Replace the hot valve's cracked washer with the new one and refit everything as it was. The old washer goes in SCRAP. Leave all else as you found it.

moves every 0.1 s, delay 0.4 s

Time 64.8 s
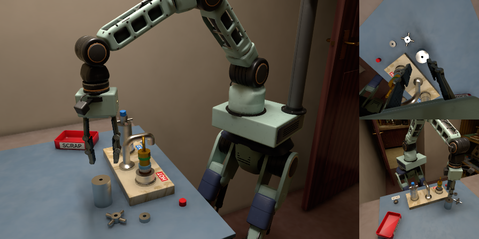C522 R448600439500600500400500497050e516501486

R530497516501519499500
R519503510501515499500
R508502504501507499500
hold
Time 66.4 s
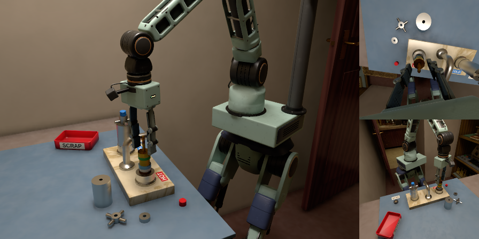C522 R472603452500600500424500565050e535489495

hold
R500500500
hold
R500500500500500500460
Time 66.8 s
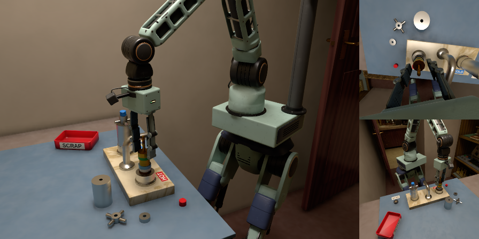C522 R472605452500600500426500567050e534489494

R500500500500500500460
R500500500500500500463
hold
hold
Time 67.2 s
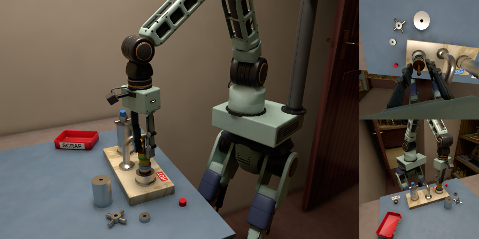C522 R472605452500600500426500567042e534489494

hold
hold
hold
R500500500500478500500
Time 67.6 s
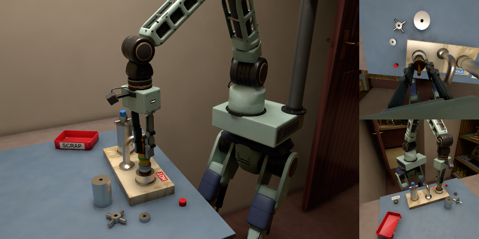C522 R473605452500600500426500567033e535489494

R500500500500456500500
R500500500500447499500e491499510
R500500500499447499500
R500500500499448499500
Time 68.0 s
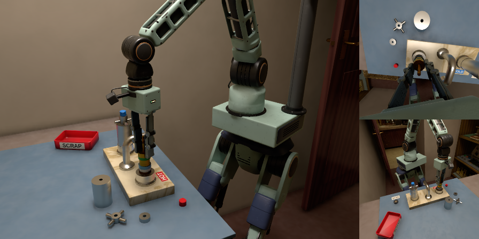C522 R473605452500600500426500567033e534489494

R500500500499448499500
R500500500499448499500
R500500500499448499500
R500500500500448498500
